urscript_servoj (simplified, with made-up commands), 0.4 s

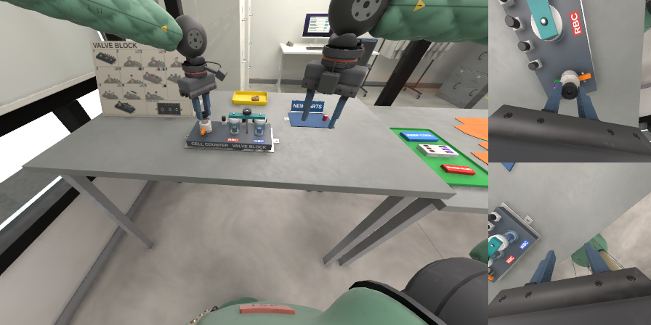R joints 139 64 -113 137 -60 91 -67, 477 -266 1022, 0 0 -100, -70 -72 0, 56. L joints 132 27 -123 111 -58 69 112, 677 31 962, 0 0 -100, -71 70 0, 28. Torso joints 465. Camera 141 -17 1228, 71 -12 -69, -17 -99 0
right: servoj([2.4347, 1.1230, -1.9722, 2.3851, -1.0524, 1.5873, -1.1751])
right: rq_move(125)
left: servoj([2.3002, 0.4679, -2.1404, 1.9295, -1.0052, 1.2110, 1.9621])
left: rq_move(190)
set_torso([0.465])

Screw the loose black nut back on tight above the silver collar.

right: servoj([2.4344, 1.1242, -1.9727, 2.3860, -1.0533, 1.5871, -1.1751])
left: servoj([2.1977, 0.5188, -2.0161, 1.9305, -1.0905, 1.3002, 1.1610])
left: rq_move(208)
